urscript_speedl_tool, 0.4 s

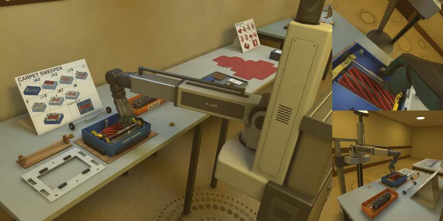R -144 798 1330, -25 95 20, 75 32 -58, 17, tips 15 32 122, 23 64 123, 6 64 123, -8 30 75, -18 32 67. Base. Camera 912, 4 48 88, 100 -8 0

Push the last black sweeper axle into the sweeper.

speedl(in_tool([0.003, -0.022, 0.007, -0.02, 0.06, 0.26]), a=5)
rq_move(194)
set_thumb([0.000, -0.008, 0.000])
set_index([0.000, 0.006, -0.001])
set_middle([0.000, 0.006, 0.000])
set_ring([0.000, 0.001, 0.003])
set_little([-0.001, 0.002, 0.011])
set_base([0.000, 0.000, 0.000])
